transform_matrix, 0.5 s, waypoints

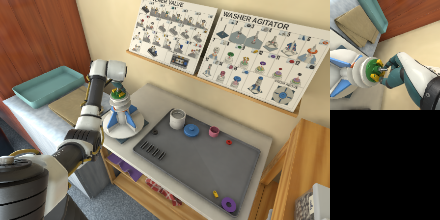R 676 -135 255, 33 -25 -91, 65 76 2, 13, tips 15 27 124, 15 66 125, 7 44 67, -10 41 60, -22 40 54. Base. Camera -60 -397 820, 73 3 -68, 8 -100 3
matrix: -0.689 0.645 0.330 0.676 0.593 0.764 -0.254 -0.135 -0.416 0.020 -0.909 0.255; gripper: 0.013; thumb: 0.015 0.027 0.124; index: 0.015 0.066 0.125; middle: 0.007 0.044 0.067; ring: -0.010 0.041 0.060; little: -0.022 0.040 0.054
base: 0.000 0.000 0.000

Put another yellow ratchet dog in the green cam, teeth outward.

matrix: -0.689 0.645 0.330 0.677 0.594 0.764 -0.254 -0.135 -0.416 0.021 -0.909 0.252; gripper: 0.000; thumb: 0.016 0.030 0.123; index: 0.016 0.062 0.124; little: -0.021 0.040 0.054
base: 0.000 0.000 -0.001
